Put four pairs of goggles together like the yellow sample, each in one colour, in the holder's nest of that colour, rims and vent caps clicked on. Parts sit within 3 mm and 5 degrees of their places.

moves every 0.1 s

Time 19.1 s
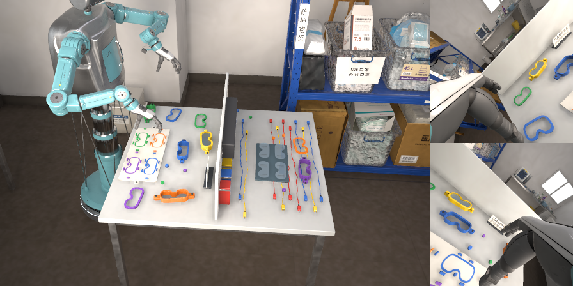C537 R418806692500600500599500485096t515488623i521606624m504606625e323761677 L432789810500600500401500515096t515512623i521394624m504394625e415746887

hold
R500503500 L500503500e498510499
R500509500e500508500 L500509500e495529498
R500518500e500516499 L500518500e493545497
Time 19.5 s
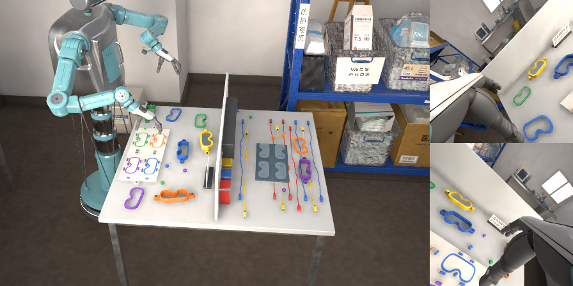C537 R418808692500600500599500485096t515488623i521606624m504606625e323762677 L432792810500600500401500515096t515512623i521394624m504394625e414751887

R500525500e500522499 L500525500e492553495
R500529500e500525500 L500529500e490555495
R500526500e501523500 L500527500e491549495
R500523500e501521499 L500523500e494542494
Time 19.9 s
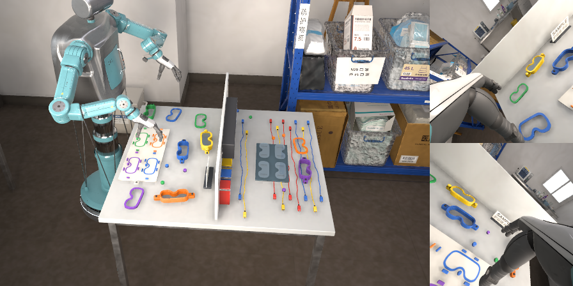C537 R418819692500600500599500485096t515488623i521606624m504606625e323772677 L432803810500600500401500515096t515512623i521394624m504394625e410772885

R500522500e501521499 L500522500e494541493
R500522500e501521499 L500522500e492543492
R500517500e501519498 L500518499e493542490
R500509500e501513497 L500510500e493535488
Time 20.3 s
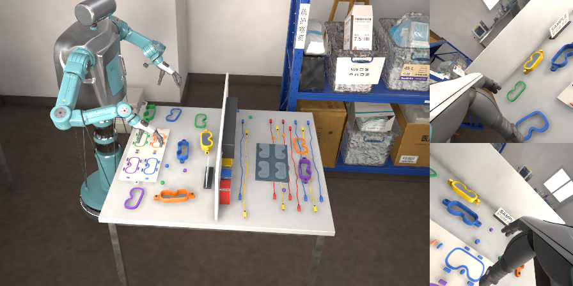C537 R418827692500600500599500485096t515488623i521606624m504606625e323780676 L432811810500600500401500515096t515512623i521394624m504394625e407790882

Le494521491
L500499500
hold
hold
